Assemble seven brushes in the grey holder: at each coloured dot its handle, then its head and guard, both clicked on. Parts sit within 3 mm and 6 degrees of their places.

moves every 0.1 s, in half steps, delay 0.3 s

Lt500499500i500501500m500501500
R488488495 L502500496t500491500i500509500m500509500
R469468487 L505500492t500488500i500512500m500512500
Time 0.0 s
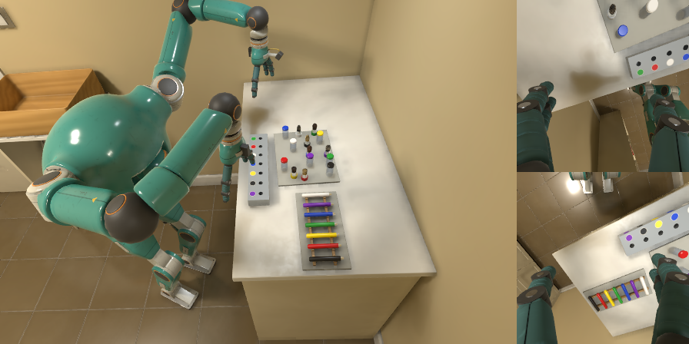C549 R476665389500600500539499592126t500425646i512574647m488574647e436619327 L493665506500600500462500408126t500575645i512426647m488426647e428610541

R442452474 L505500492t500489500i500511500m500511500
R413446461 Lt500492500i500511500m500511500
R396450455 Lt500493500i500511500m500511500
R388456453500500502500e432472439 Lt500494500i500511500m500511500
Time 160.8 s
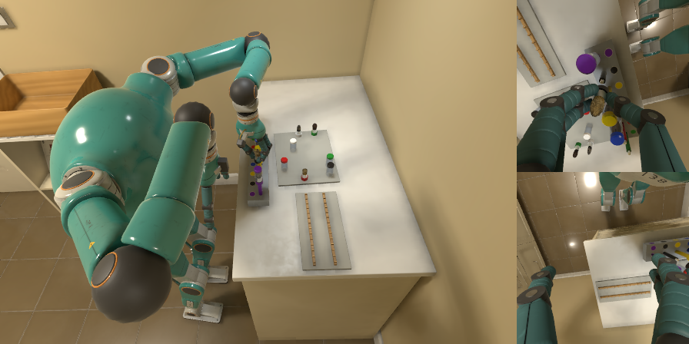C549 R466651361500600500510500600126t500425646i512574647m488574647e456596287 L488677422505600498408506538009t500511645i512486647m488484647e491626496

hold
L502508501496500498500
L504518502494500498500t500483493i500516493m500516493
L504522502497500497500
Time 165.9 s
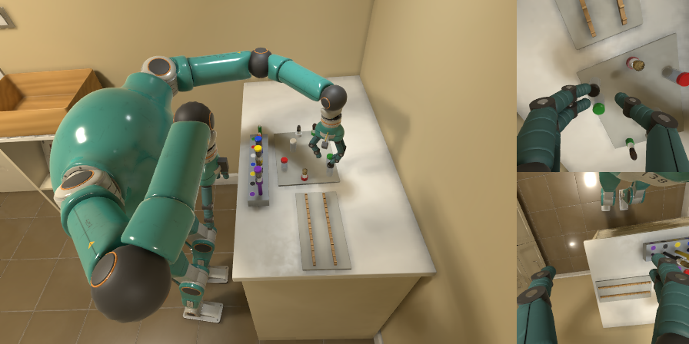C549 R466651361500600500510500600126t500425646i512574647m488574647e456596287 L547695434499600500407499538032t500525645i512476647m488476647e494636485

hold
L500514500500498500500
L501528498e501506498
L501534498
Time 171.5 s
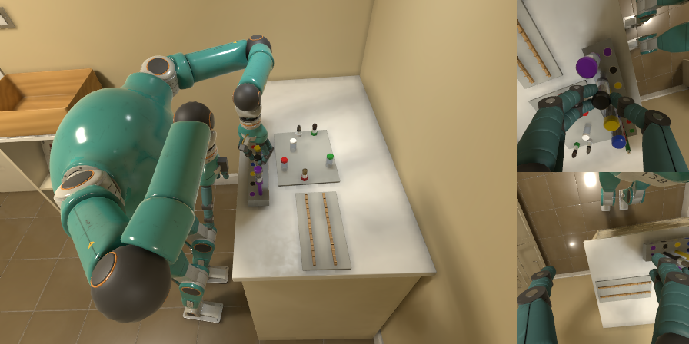C549 R465651361500600500510500600126t500425646i512574647m488574647e456596287 L488679421502600503407501538014t500516645i512486646m488484646e492627492

L500496500t500506500i500493500m500494500
L500474500m500496500
L506452507e498464506
L527454533500506500500
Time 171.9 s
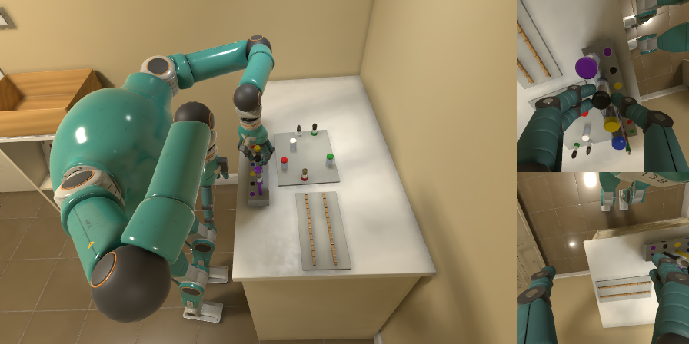C549 R465651361500600500510500600126t500425646i512574647m488574647e456596287 L488680421502600503407501538021t500520645i512482646m488480646e492628492

L553470564499512502500
L569496584499516502500
L572518591499516502500
L571530589500516500500
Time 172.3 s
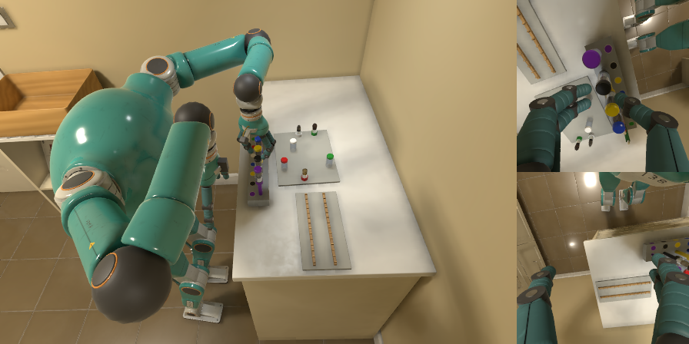C549 R465651361500600500510500600126t500425646i512574647m488574647e456596287 L490672424502600503408501540031t500524645i512477646m488476647e491622495

L572534587500518500500
L571538589500518500500
L571538589500516500500
L570540586500516500500
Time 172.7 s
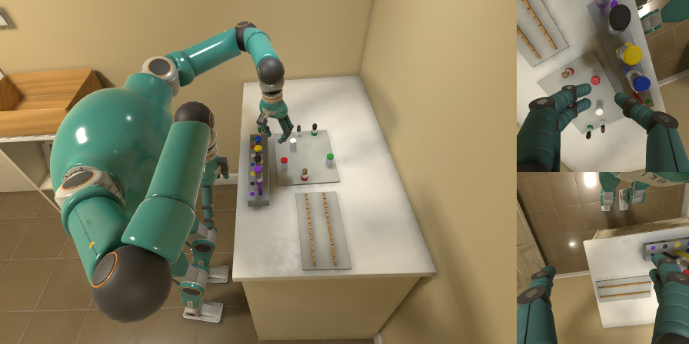C549 R465651361500600500510500600126t500425646i512574647m488574647e456596287 L505674442501600502413500550031t500525645i512477646m488476647e481623511

L569542584500516500500
L569544584500516500500e489508511
L570546586500516500500
L568546585500518500500
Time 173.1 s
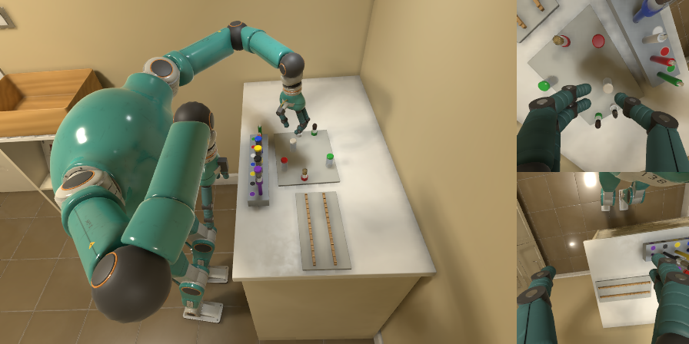C549 R465651361500600500510500600126t500425646i512574647m488574647e456596287 L519681460501600501419500559031t500525645i512477646m488476647e474626519

L564550579502516501500
L550542561502512501500
L533532540500508500500
L516518520
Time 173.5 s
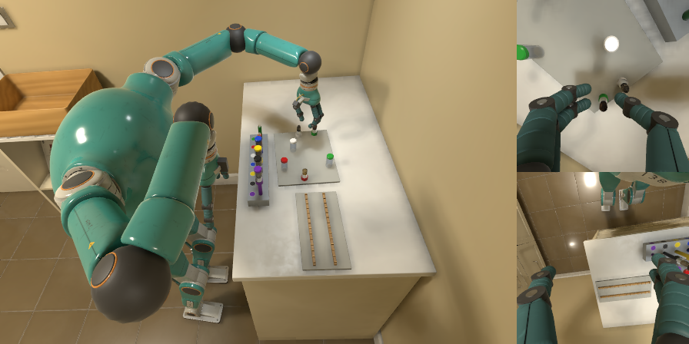C549 R465651361500600500510500600126t500425646i512574647m488574647e456596287 L535692481500600500428500569031t500525645i512477646m488476647e473630520

L505506504501502498500
hold
hold
hold
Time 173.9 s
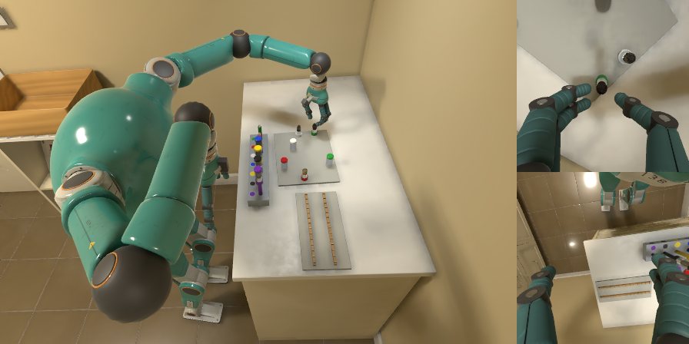C549 R466651361500600500510500600126t500425646i512574647m488574647e456596287 L543699490499600500432500574031t500525645i512477646m488476647e475633518

hold
L498522499
L496546498
L496558498
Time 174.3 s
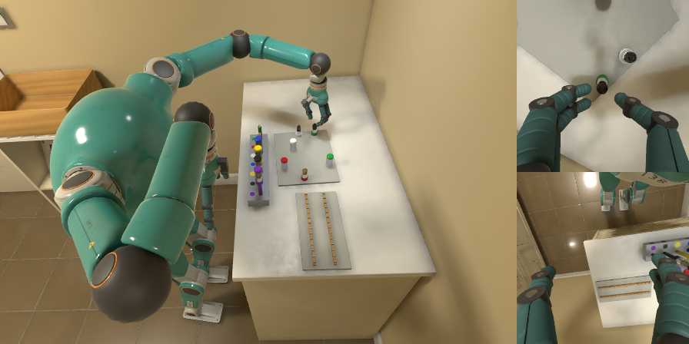C549 R465651361500600500510500600126t500425646i512574647m488574647e456596287 L543699490500600500433500574031t500525645i512477646m488476647e475633518

L498554499
L498536499
L500516500t500497500i500503500m500504500
Li500504500m500505500
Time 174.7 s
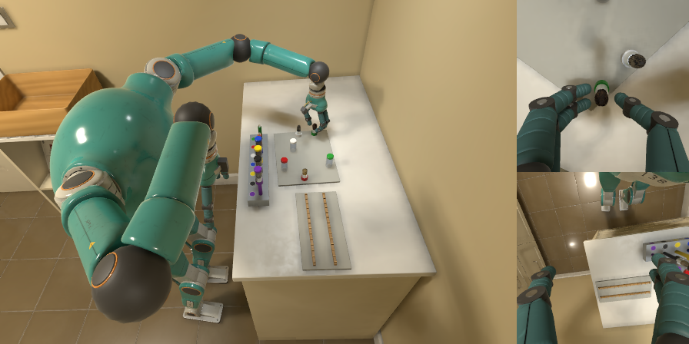C549 R465651361500600500510500600126t500425646i512574647m488574647e456596287 L543707490500600500433500574031t500525645i512477646m488476647e475637517

L500502500t500496500
Lt500497500i500504500m500505500
Lt500497500i500504500m500505500
Lt500497500i500504500m500505500
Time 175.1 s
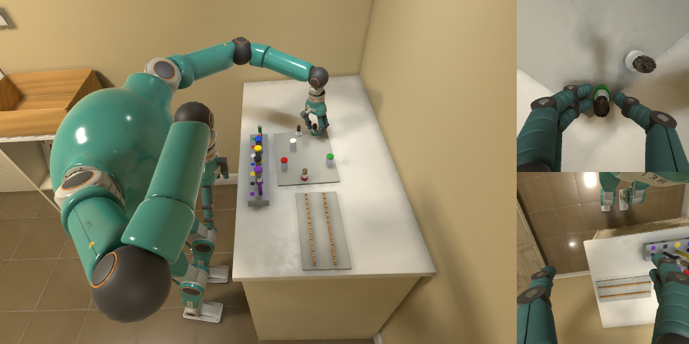C549 R465651361500600500510500600126t500425646i512574647m488574647e456596287 L543711490500600500433500574026t500522645i512479646m488480647e475639517

Lt500497501i500504500m500505500
Lt500497501i500504501m500505500
Lt500496500i500504500m500505500
Lt500499500i500505500m500501500
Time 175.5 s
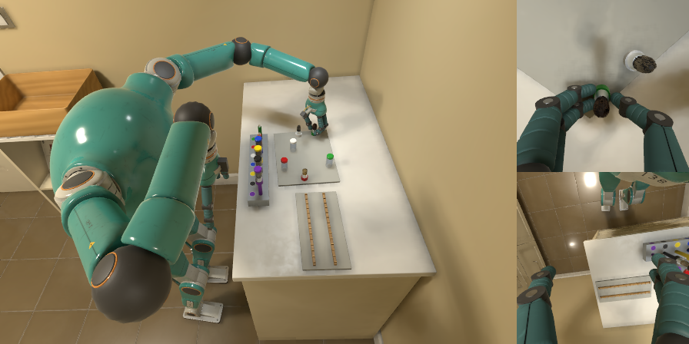C549 R465651361500600500510500600126t500425646i512574647m488574647e456596287 L543712490500600500433500574018t500519645i512483646m488484647e475639517

Lt500495498i500503498m500503498
Lt500488495i500507497m500509496
Lt500485494i500508496m500511495
Lt500487495
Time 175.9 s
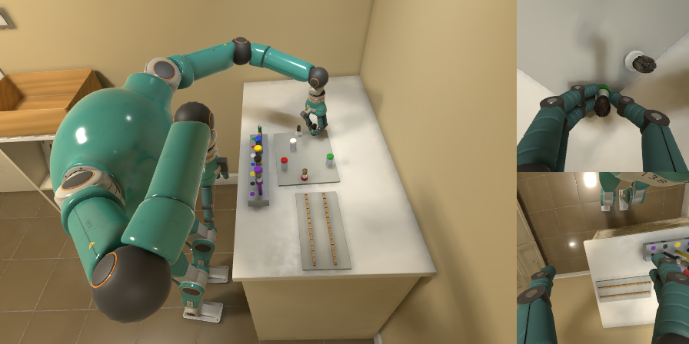C549 R465651361500600500510500600126t500425646i512574647m488574647e456596287 L543711490500600500433500574013t500517646i512487647m488487647e475639517

L498496499i500509497m500511496
L496470500
L488440497498500499500
L464412493e471446531
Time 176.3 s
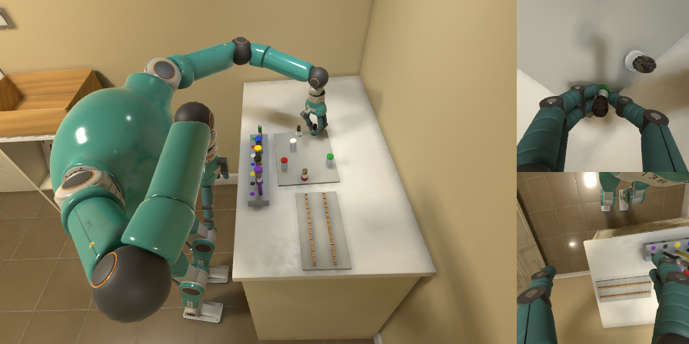C549 R465651361500600500510500600126t500425646i512574647m488574647e456596287 L543711490500600500433500574010t500515645i512487646m488488646e475639517

L436402488498500499500
L410410486498500499500t500487495i500510496
L393430481496500498500t500485494i500512495m500513495
L381446478t500484493i500513495m500515494
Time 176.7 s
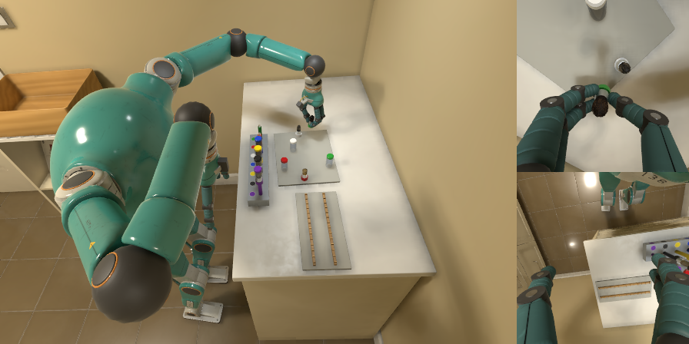C549 R466651361500600500510500600126t500425646i512574647m488574647e456596287 L537697489501600500433501574010t500515645i512487646m488488646e472633521

L375460477496500498500t500483492i500514494m500515493
L370476478496500498500
L375488477496500500500
L399500481496500500500
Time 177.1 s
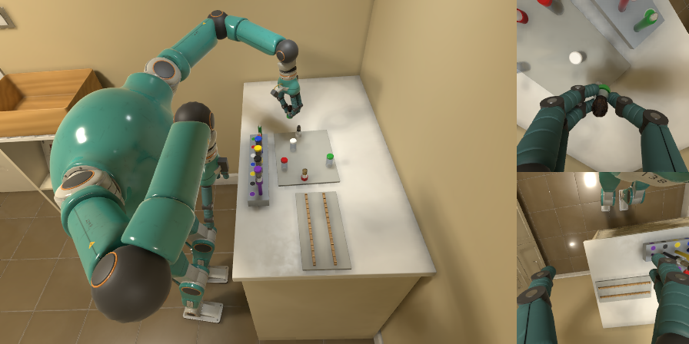C549 R465651361500600500510500600126t500425646i512574647m488574647e456596287 L514683484503600498433503574009t500514645i512487646m488488646e458621531

L432508486
L465508491497500501500
hold
L500502500
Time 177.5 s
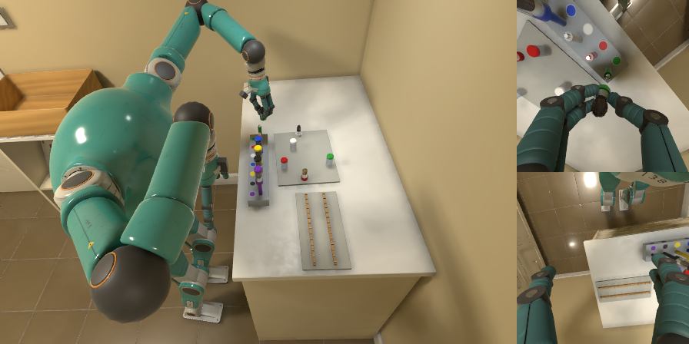C549 R465651361500600500510500600126t500425646i512574647m488574647e456596287 L490681480505600497433506574009t500514645i512487646m488488646e441610536

hold
hold
hold
L501516498498500499500
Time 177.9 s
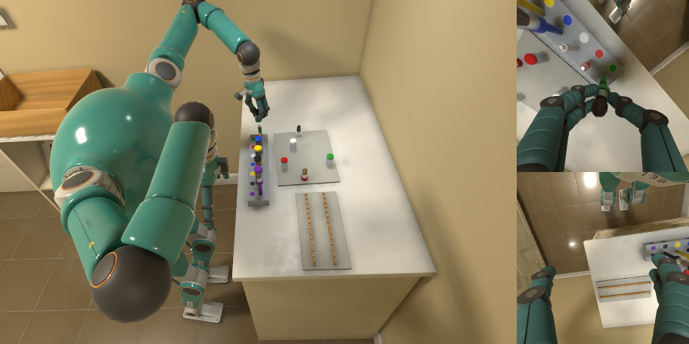C549 R465651361500600500510500600126t500425646i512574647m488574647e456596287 L488682479504600496433506574009t500514645i512487646m488488646e438608537

L503532499496500498500
L503532499
L500522500
L500512500
L500508500
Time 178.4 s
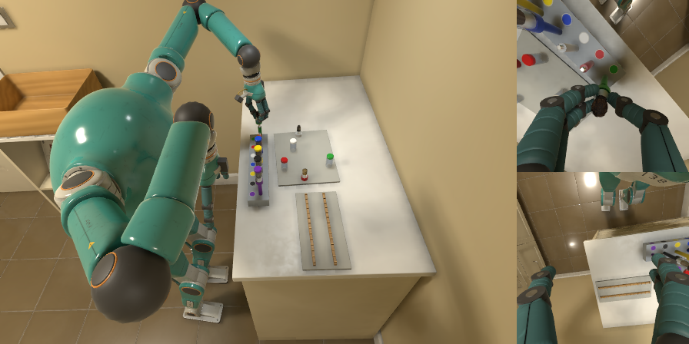C549 R465651361500600500510500600126t500425646i512574647m488574647e456596287 L488685479505600494433507574009t500514645i512487646m488488646e439609537

hold
hold
hold
hold
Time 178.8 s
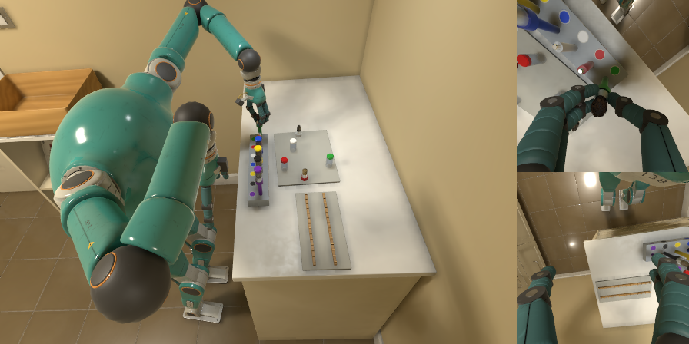C549 R465651361500600500510500600126t500425646i512574647m488574647e456596287 L488688479505600494433508574009t500514645i512487646m488488646e439610537

hold
hold
hold
Lt500485493i500515493m500516493
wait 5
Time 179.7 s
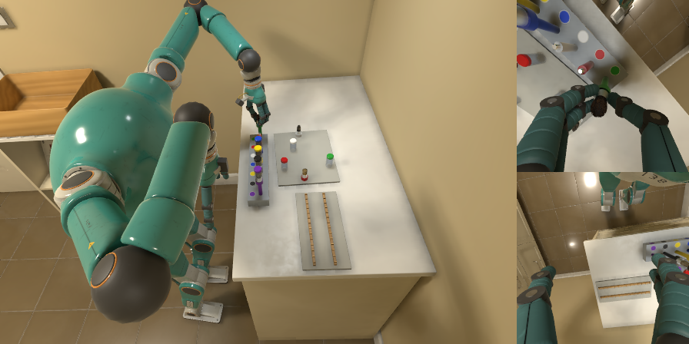C549 R465651361500600500510500600126t500425646i512574647m488574647e456596287 L488688479505600494433508574009t500514644i512487646m488488646e439610537

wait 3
L498514499
L498524499
L497528501
L497530501t500483493i500513495m500514495
L500526500
L497522501
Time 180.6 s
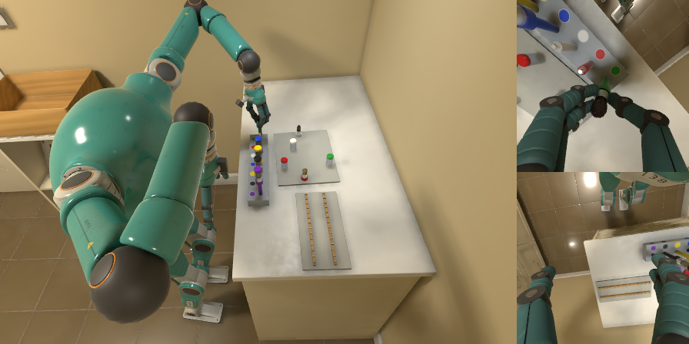C549 R465651361500600500510500600126t500425646i512574647m488574647e456596287 L488689479506600494433508574009t500514644i512487646m488488646e440610537

L497508503
L497496501
L498494499
hold
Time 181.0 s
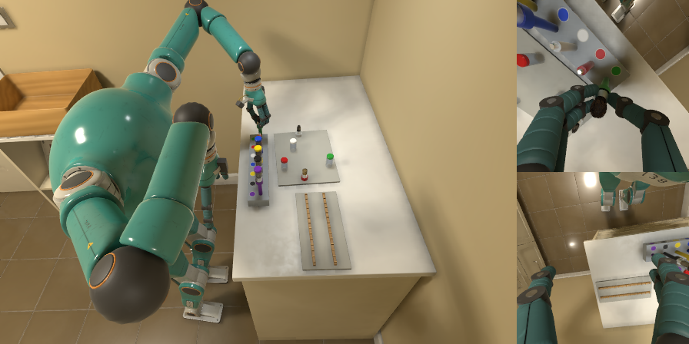C549 R465651361500600500510500600126t500425646i512574647m488574647e456596287 L489690479506600494433509574009t500514644i512487646m488488646e440611537

hold
hold
hold
hold
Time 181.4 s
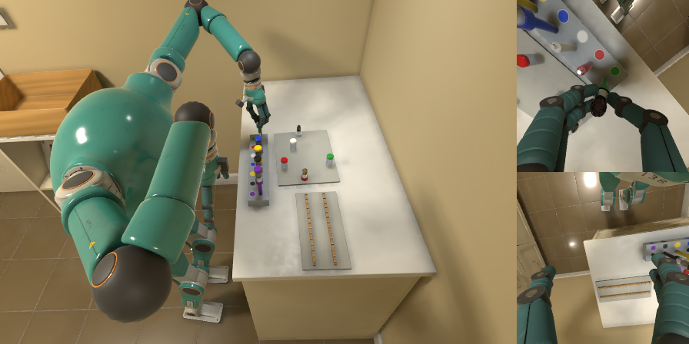C549 R465650361500600500510500600126t500425646i512574647m488574647e456596287 L488689479505600494433508574009t500513644i512487647m488488647e440610537

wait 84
L500502500t500488495i500510496m500511496
L500504500t500497499i500503499m500503499
Lt500501500i500499500m500499500
Lt500502500i500497500m500498500
Lt500503500i500496500m500497500
